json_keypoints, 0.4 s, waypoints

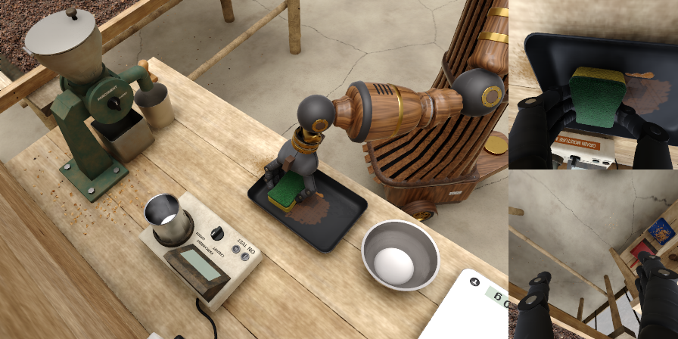R 700 -238 173, 0 0 -100, 0 100 0, 126, tips 0 -75 145, 23 74 147, 0 74 147, -23 74 147. L 592 517 32, 30 13 -94, -69 72 -12, 54, tips 0 37 145, 23 -34 146, 0 -34 147, -23 -34 147. Camera 600 1012 841, 7 -57 -82, -99 4 -12
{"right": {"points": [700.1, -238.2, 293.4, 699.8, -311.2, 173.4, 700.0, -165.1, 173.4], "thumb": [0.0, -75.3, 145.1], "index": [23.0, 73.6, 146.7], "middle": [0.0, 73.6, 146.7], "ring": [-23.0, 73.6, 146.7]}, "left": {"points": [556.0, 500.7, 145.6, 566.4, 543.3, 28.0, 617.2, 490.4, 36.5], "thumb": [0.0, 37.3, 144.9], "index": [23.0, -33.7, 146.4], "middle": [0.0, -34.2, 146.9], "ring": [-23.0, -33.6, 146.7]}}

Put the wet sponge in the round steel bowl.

{"right": {"points": [699.1, -237.3, 294.2, 699.0, -310.4, 174.2, 699.1, -164.3, 174.2]}, "left": {"points": [522.1, 513.5, 144.8, 538.7, 550.6, 28.2, 579.1, 508.6, 35.3], "thumb": [0.0, 35.3, 144.9], "index": [23.0, -31.8, 146.0], "middle": [0.0, -32.6, 146.7], "ring": [-23.0, -32.2, 145.8]}}
